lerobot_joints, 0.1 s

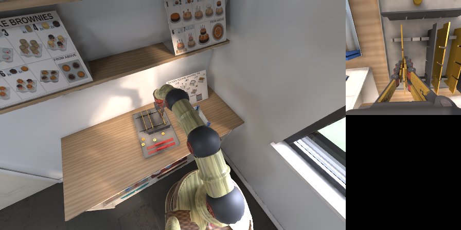R joints -18 58 25 52 0 44 1, 737 229 874, 0 0 -100, -29 96 0, 2. Torso joints 386. Base. Camera 53 189 1865, 56 -6 -83, -9 -100 0
{"j1.pos": -17.9, "j2.pos": 58.0, "j3.pos": 25.1, "j4.pos": 52.2, "j5.pos": 0.0, "j6.pos": 44.4, "j7.pos": 1.2, "grip.pos": 2, "t1.pos": 385.7, "forward.pos": 0.0, "left.pos": 0.0, "turn_left.pos": 0.0}

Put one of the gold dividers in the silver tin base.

{"j1.pos": -17.9, "j2.pos": 55.7, "j3.pos": 25.1, "j4.pos": 53.6, "j5.pos": -0.1, "j6.pos": 45.3, "j7.pos": 1.3, "grip.pos": 0, "t1.pos": 385.7, "forward.pos": 0.0, "left.pos": -0.2, "turn_left.pos": 0.0}
